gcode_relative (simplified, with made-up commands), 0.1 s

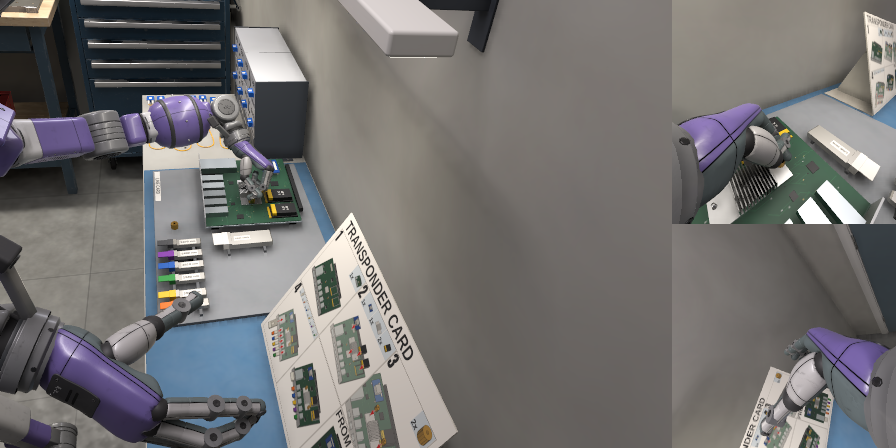R 421 -357 414, 86 43 -26, 35 -89 -30, 96, tips 15 -12 123, 21 106 124, 4 106 125, -13 107 122. L 564 371 53, -22 -56 -80, -93 37 -1, 0, tips 30 -66 108, 19 -42 117, 6 -45 63, -10 -43 56. Base. Camera 397 -669 815, 28 74 -61, 96 -26 11

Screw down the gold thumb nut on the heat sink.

T2 G91 G1 X0.2 Y-0.4 Z1.8
T2 M100 (thumb) -3.0 13.5 7.7
T2 M100 (index) -3.5 -15.4 10.6
T2 M100 (middle) 0.0 0.0 2.0
T2 M100 (ring) 0.0 0.6 2.5
